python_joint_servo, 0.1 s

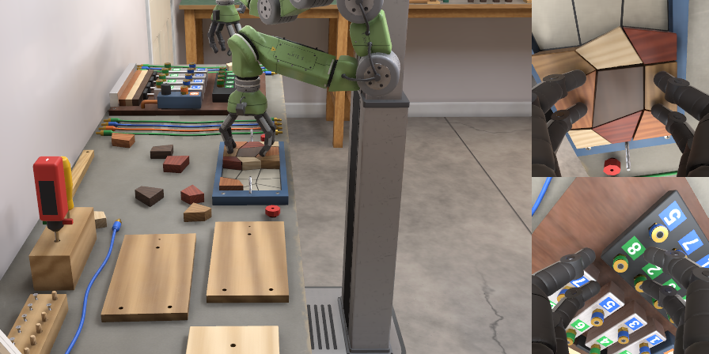R joints 56 -18 72 56 125 142 -71, 306 -532 128, 0 0 -100, -76 65 0, 45, tips 19 -31 147, 18 30 147, -18 30 147, -18 -30 146. L joints -11 -44 16 133 48 -132 -133, 221 168 49, 1 0 -100, 98 -21 1, 64, tips 19 39 146, 18 -41 146, -18 -43 146, -18 42 147. Torso joints 806. Base. Camera 176 1808 679, 0 -92 -40, -100 0 0
right.servo_j([0.975, -0.316, 1.249, 0.981, 2.175, 2.474, -1.233])
right.gripper.move(0.045)
right.move_thumb(0.019, -0.031, 0.147)
right.move_index(0.018, 0.030, 0.147)
right.move_middle(-0.018, 0.030, 0.147)
right.move_ring(-0.018, -0.030, 0.146)
left.servo_j([-0.197, -0.763, 0.272, 2.325, 0.845, -2.303, -2.315])
left.gripper.move(0.064)
left.move_thumb(0.019, 0.039, 0.146)
left.move_index(0.018, -0.041, 0.146)
left.move_middle(-0.018, -0.043, 0.146)
left.move_ring(-0.018, 0.042, 0.147)
torso.move(0.806)
base.move(0.000, 0.000, 0.000)

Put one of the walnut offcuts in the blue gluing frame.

right.move_thumb(0.019, -0.032, 0.147)
right.move_index(0.018, 0.031, 0.147)
right.move_ring(-0.018, -0.029, 0.146)
left.servo_j([-0.195, -0.766, 0.274, 2.329, 0.847, -2.305, -2.316])
left.gripper.move(0.069)
left.move_index(0.018, -0.045, 0.146)
left.move_middle(-0.018, -0.047, 0.147)
left.move_ring(-0.018, 0.040, 0.147)
